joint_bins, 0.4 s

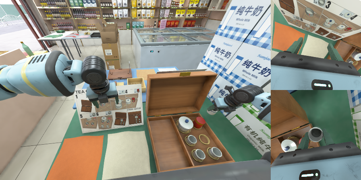R joints 44 80 -33 97 73 -67 22, 460 -546 145, 28 -4 -96, -14 -99 0, 44. L joints 118 30 -92 110 87 -90 90, 463 103 279, 17 3 -98, 17 -99 0, 85. Torso joints 458. Base. Head -6 42. Camera 164 -7 631, 74 -7 -67, -10 -100 0

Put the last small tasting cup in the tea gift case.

128 128 128 128 128 128 128 89 128 128 128 128 128 128 128 197 128 116 169 128 128 128
